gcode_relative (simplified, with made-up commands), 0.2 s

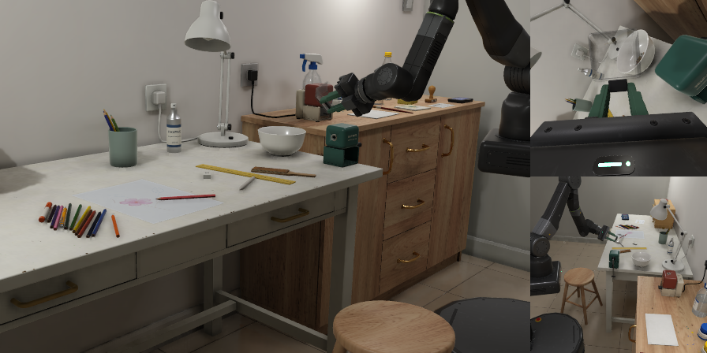R 572 247 934, 87 -31 -38, -49 -45 -75, 27. Camera -15 1974 1185, 40 -88 -25, -91 -42 3

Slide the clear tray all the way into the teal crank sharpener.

G91 G1 X-39.3 Y1.3 Z0.5 A-6.2 B7.2 C6.9 S0.0
